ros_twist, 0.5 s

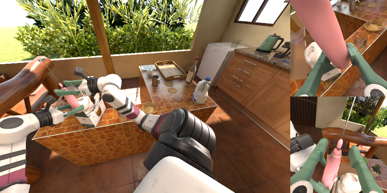R 566 -162 412, 82 57 -7, 58 -82 1, 46. L 569 -163 290, 15 -89 -42, -98 -17 0, 32. Camera 96 -71 660, 40 -63 -67, -84 -54 0

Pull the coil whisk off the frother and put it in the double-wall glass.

right_twist: {linear: {x: -0.004, y: 0.000, z: 0.054}, angular: {x: 0.37, y: -0.53, z: 0.00}}
right_gripper: {position: 0.023}
left_twist: {linear: {x: 0.000, y: 0.000, z: 0.000}, angular: {x: 0.00, y: 0.00, z: 0.00}}
left_gripper: {position: 0.000}
